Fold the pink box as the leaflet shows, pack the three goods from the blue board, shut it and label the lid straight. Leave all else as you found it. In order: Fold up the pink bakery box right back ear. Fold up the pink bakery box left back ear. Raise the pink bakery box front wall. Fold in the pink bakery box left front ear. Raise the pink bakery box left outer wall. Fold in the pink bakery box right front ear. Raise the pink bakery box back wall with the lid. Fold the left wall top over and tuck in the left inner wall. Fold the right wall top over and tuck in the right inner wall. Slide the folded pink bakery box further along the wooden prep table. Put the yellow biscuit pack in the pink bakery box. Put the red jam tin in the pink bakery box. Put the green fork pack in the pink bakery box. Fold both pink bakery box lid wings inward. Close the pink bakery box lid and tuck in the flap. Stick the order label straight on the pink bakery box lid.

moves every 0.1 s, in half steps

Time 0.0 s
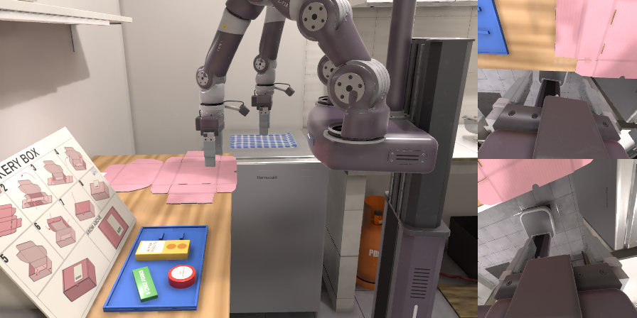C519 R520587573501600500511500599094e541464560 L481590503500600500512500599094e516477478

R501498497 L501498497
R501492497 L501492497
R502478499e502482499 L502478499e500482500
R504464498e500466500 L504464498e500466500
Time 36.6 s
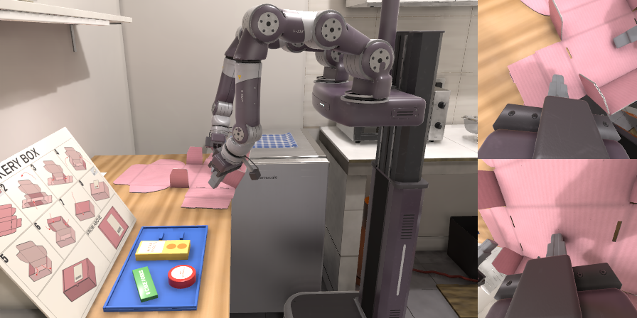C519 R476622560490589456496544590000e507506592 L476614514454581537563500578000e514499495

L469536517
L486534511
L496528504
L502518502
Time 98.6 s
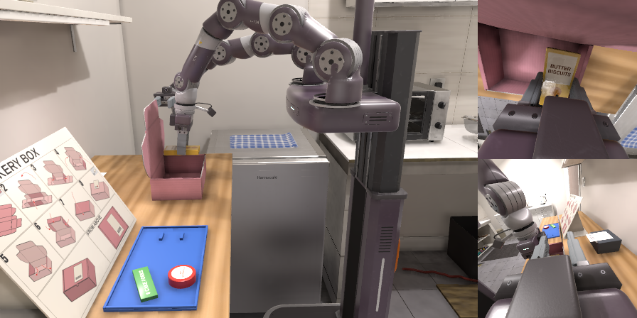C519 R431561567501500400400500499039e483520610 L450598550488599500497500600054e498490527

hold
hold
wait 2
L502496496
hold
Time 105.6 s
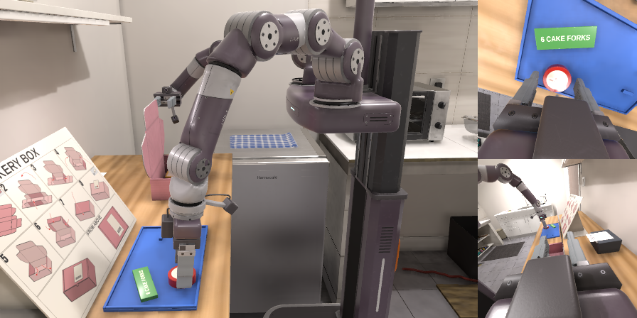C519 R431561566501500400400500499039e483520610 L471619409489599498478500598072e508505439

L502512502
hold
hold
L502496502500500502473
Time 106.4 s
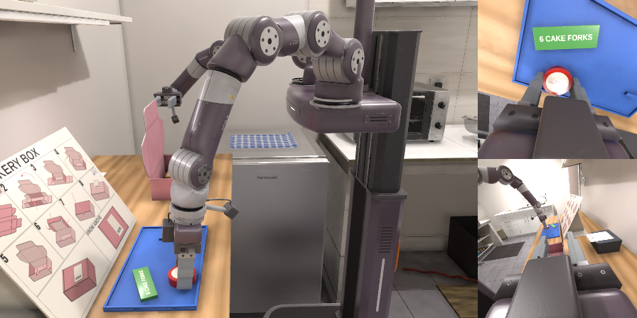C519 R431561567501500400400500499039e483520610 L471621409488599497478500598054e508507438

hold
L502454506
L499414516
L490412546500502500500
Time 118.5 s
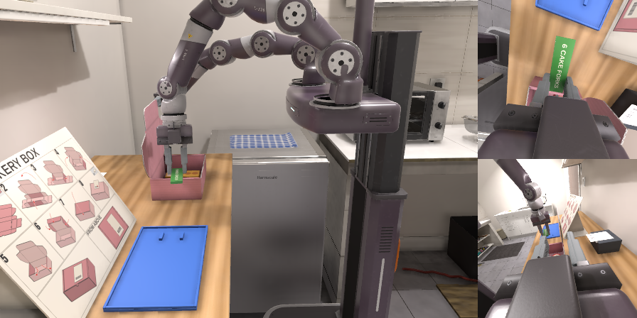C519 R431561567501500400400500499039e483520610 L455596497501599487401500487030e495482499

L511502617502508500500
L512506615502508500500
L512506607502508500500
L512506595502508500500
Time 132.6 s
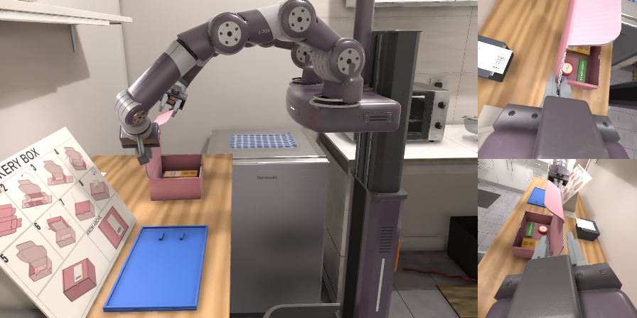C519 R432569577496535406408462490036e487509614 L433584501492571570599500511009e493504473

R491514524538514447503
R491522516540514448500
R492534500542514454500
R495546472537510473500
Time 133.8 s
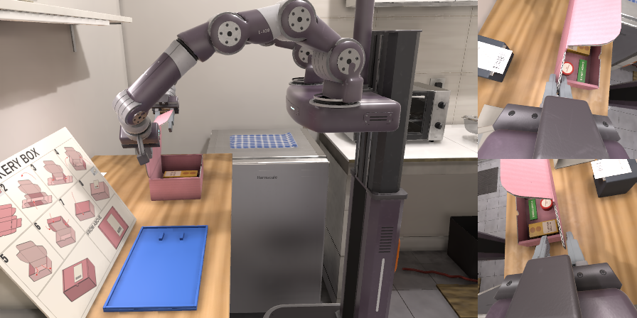C519 R430585569504571429400500495033e484504601 L433584501492570571599500511009e493504473

R478498493500498500464 L494498502500512500491
R482500493500498500500 L494498500
hold
hold
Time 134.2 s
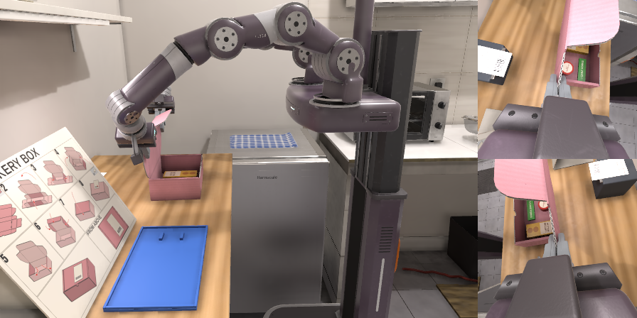C519 R426585569505571430400500493006e482508601 L432584501496571571600499506006e491506473

R504500498500504500500 L504498502500496502500
R508500496500522500500 L508498504500478502500
R514500495500542500500 L514498507500460500500
R520500493500554500500 L520498509500448500500
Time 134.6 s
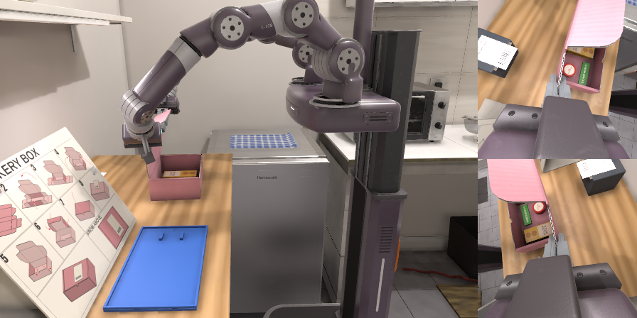C519 R427585569494571429400500508006e485501601 L433584501485571569598500521006e495501474

R522500491500556500500 L520498509500446500500
R520500489500554502500 L518498511500446502500
R520500489500554502500 L518500513502446504500
R520500489500554504500 L519500515502446504500
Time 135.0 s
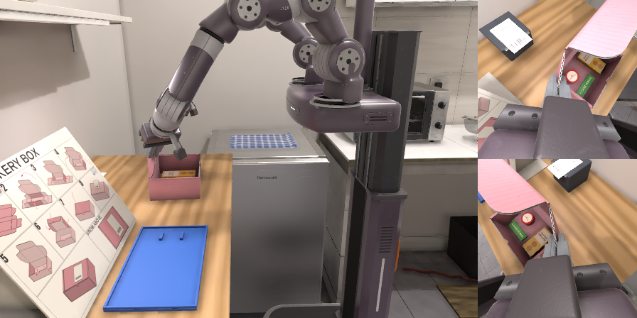C519 R430585567466570437411498546006e492489598 L436584502458569559582501557006e504491478

R522500489498554504500 L519500515500446504500
R520502489498552504500 L519500517500448506500
R520502489498552506500 L517502517502448506500
R521504487496552508500 L517502517504448508500
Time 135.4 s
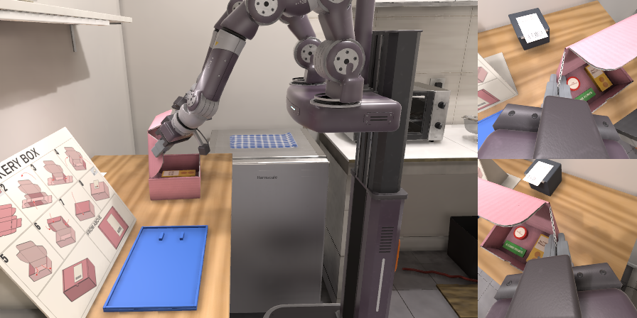C519 R434585565439566456439496579006e500485591 L440585505434566535550503587006e514488486

R521504487496554508500e525504473 L517502519504448510500e550514548
R521504487494554510500 L517504519506448512500e534512547
R519506487494552512500e515508465 L515506519507450514500e514512549
R521508487491550518500 L517508519509450516500e498514552
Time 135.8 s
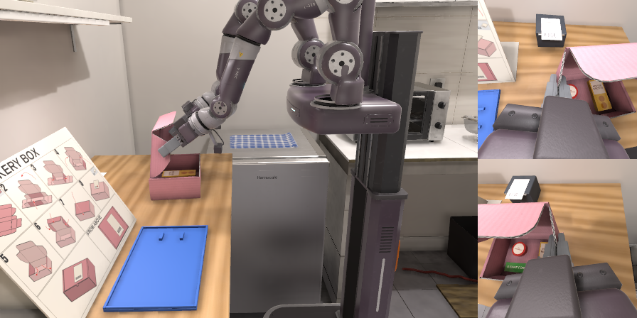C519 R438586562422559479473498596006e506487580 L442586508420559510514502599006e522491496

R521510487491548522500e503518462 L519510517507452522500e484520559
R526516491491544530500 L523516515507458530500
R528520493491536538500 L528520511507466538500
R532526497492522548500 L530528507504478546500
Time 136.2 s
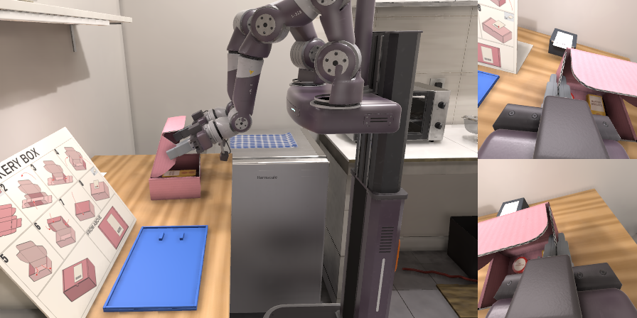C519 R442589560408539499501503600006e507497567 L447589511408538489487496599006e520499508

R532530501494510552500 L530532503500490550500
R530530503496502550500 L526534501498498548500
R524526503498500544500 L522532501496500542500
R520520501499500534500 L518524499497500532500
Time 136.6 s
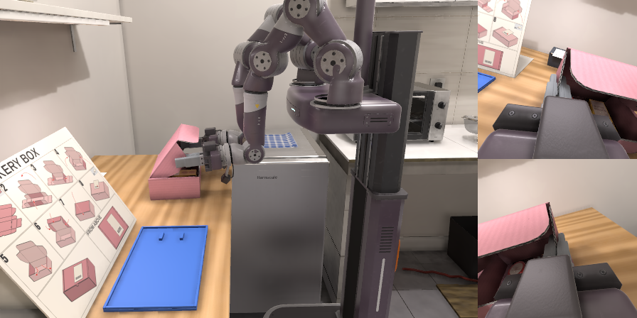C519 R447596560400506500501507600006e507521562 L451595511401506487486493599006e520521513

R518514501499500524500 L516518499499500524500
R512506500500500512500e526532509 L510510498e453532526
R506500500500500504516 L506504498500498504500
hold
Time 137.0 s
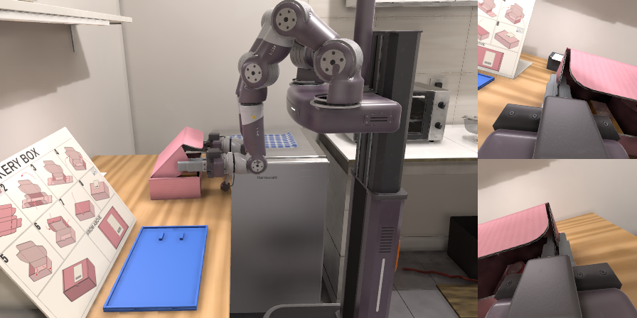C519 R448597561400499500500508600022e511529563 L453596511401498487487492599006e514529517

hold
hold
R504500500502500498500
R518500503507494484500
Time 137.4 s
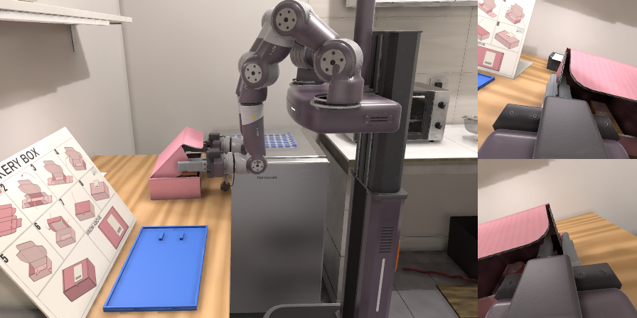C519 R449597561400501500500507600022e511529563 L453596511401498487487493599006e514529517

R534498503511488468500
R542496506514486460500 L504500498
R542498508512486456500
R540500508508484456500
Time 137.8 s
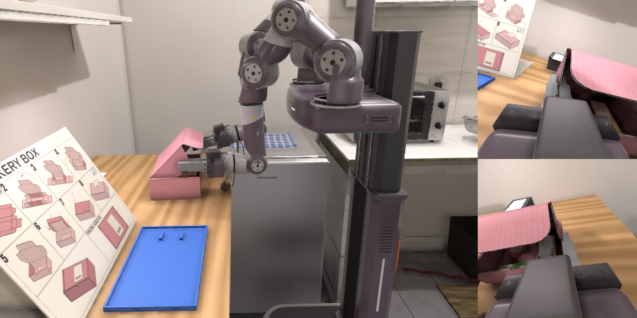C519 R457597562405530491491500600022e511514566 L453597511401498487487493599006e514529517

R536498509506484456500
R525490525508474456500
R512480541508460460500
R498460546507444472500
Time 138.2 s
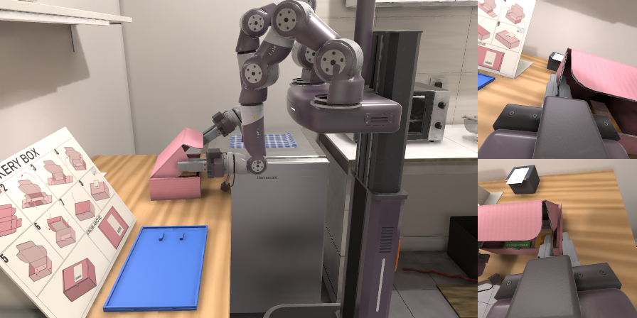C519 R461594568421556474468500595022e511496580 L453597511401498487487492599006e514529517

R488440544507434482500
R483426529506430488500
R483422513506428490503
R484426491508428492500
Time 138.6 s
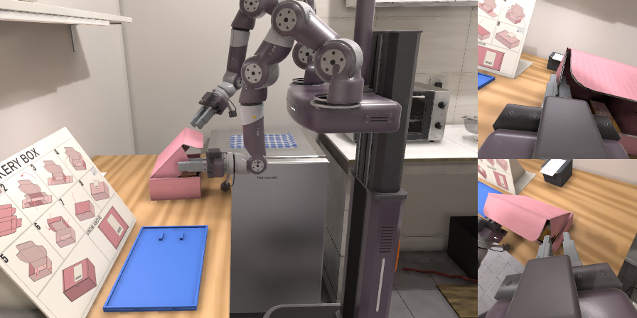C519 R457580572447563443427500568025e511480599 L453597511401498487487492599006e514529517

R485432471508426494513
R488446445504428492500
R491462424502432488522
R494484404501438484500
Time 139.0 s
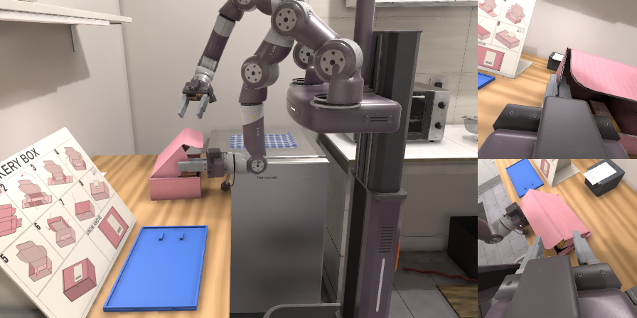C519 R454570560484567428403504525060e505474598 L453597511401498486487492599006e514529517

R496502392499446484515
R500518392497456484500
R504526398497462486500
R507540420496476492500
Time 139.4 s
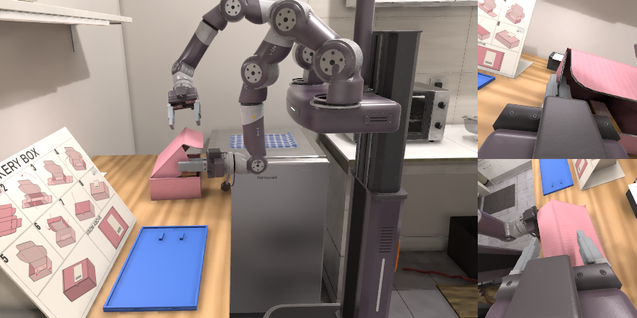C519 R454575539514567427401515495075e494483586 L453597511401498487487493599006e514529517

R508550444
R509548468 L500500500500500500500
R509538486
R504522496
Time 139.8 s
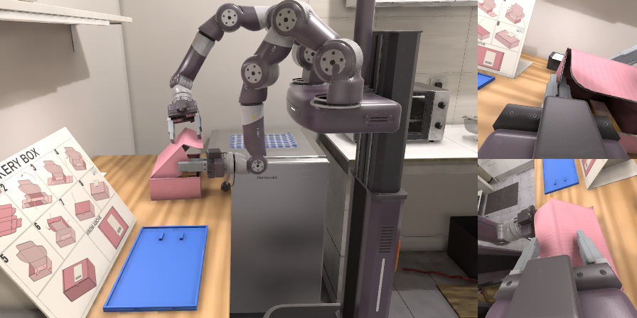C519 R456583534515566427401515493075e490491581 L453597511401498487487493599006e514529517

hold
hold
L500496498
hold
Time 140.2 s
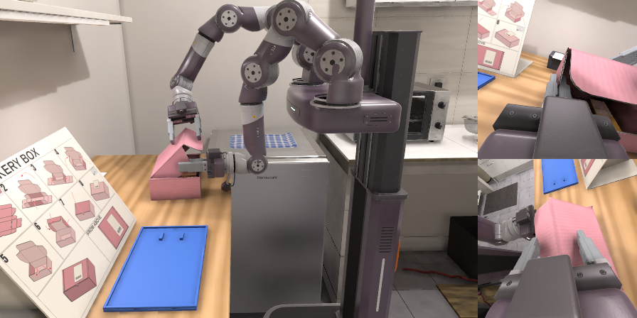C519 R455584533515566426401515493075e490492581 L453597511401499487487493599006e514529517

hold
hold
hold
hold
L500496502500494502516
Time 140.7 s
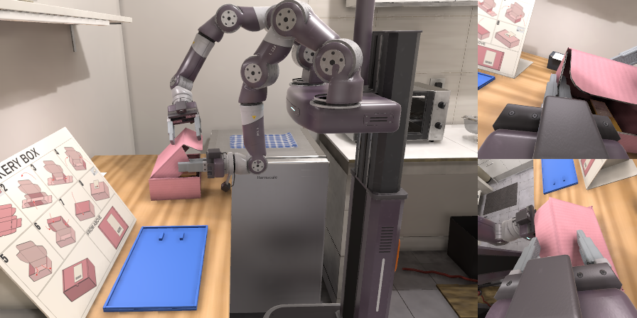C519 R455584533515566426401515493075e490492581 L453597511401499487487493599006e514529517

L502498504500492500500
L514498505497498486500
L530498501495506470500
L538498497495512464500
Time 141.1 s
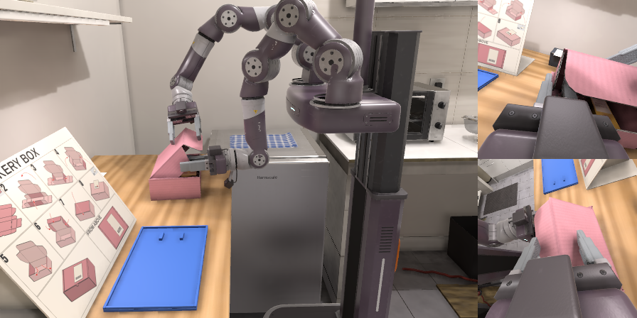C519 R455584533515566426401515493075e490492581 L455597512401508486486496599022e515523519

L538500497495514462500
L536500499497514462500
L536498499500512460500
L536498497502514460500
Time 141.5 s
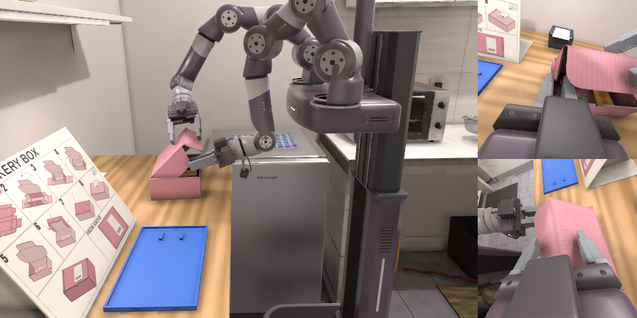C519 R455584533515566426401515493075e490492581 L463597512406535495495501600022e516508515

R504500500502500500497 L530494489501518462500
R504502500500498506500 L517482467499526468500
R504506500499498514496 L504464446499530478508
R504508500499498520500 L486440443500510496500
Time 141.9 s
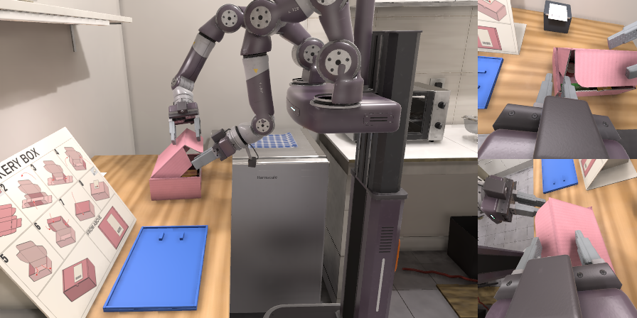C519 R456585534513566426401510492068e490492581 L466593506417554509511500599027e516493500

R504508500499498520496 L474426457502486510500
R504506502499498520500e506500500 L471448481496486512500e494470506
R504506504499498520496 L474480497488498506500
R502508504499498518500 L476502503484506501500
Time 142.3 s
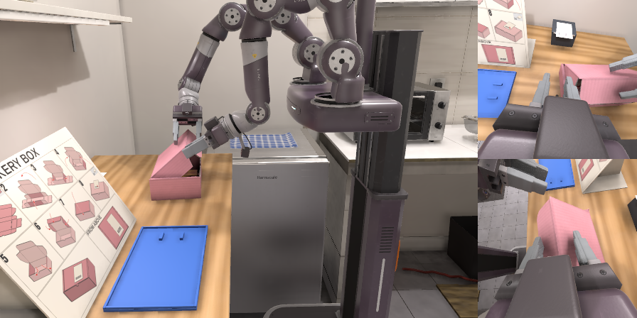C519 R456586534504567426401496491061e492491581 L460583500414550503506504600030e516485498

R504508502499498518496 L478506503484508499500
R504506500499498520497 L480504503484510499500
R504506500499498520497 L480502503484510499500
R504506500499500518500 L480502503486508499500
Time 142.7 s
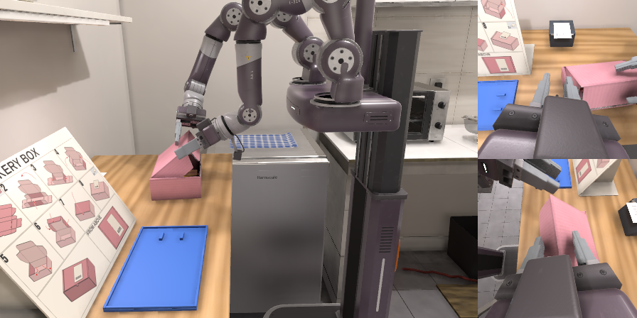C519 R457588534496566425402482489056e494491582 L455585501414551503513516598030e514487498

R504506500497500518495 L480502503486508501500
R504506500497500520500 L480504503484508499500
R504506500499500520497 L480504503484508499500
R504504500499500520500 L480502503484510499500
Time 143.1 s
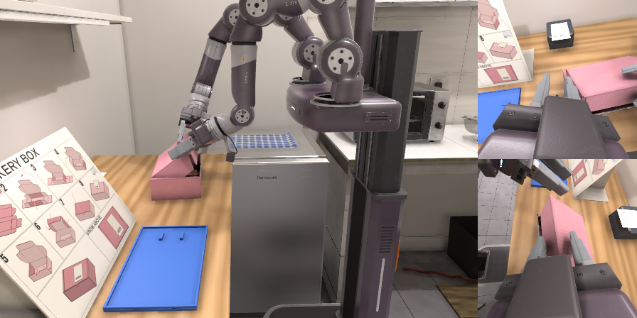C519 R457589534487563424406469490049e496491582 L450586502414551503519526595030e512488499

R504504500499500518496 L480502503486510499500
R502504500497500518500e502508502 L480504503486508499500
R504506500497500520496 L478504503484508501500
R502506502499500520500 L478504503484508501500
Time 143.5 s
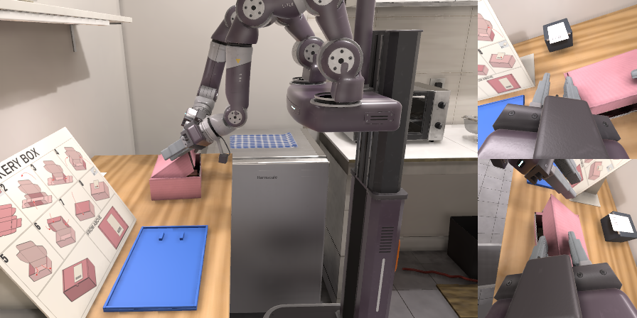C519 R457591534479560423411456490043e497493582 L446587502414551503525536590030e510490499

R502504502499500520497 L480502501484508499500
R502502500497500518500 L482502503486508499500
R504504500497500518496 L480502503486510499500
R504504500499500520500 L480504503484510499500
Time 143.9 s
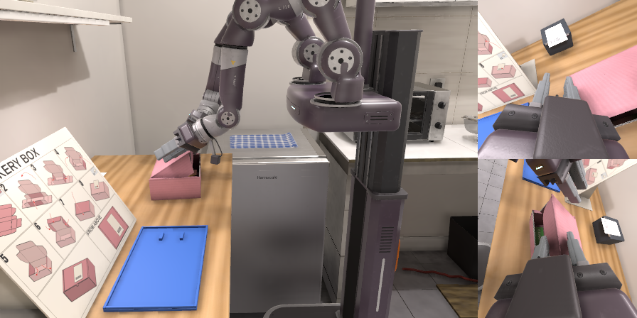C519 R458592534471555422418444491037e499495582 L441588503415552503530546584030e508491499

R504504500499500520497 L478504503484508499500
R504502500497500520500 L480504503484508499500
R506504500497500518497 L480502503486508501500
R506508500499502518500 L480502501486508501500
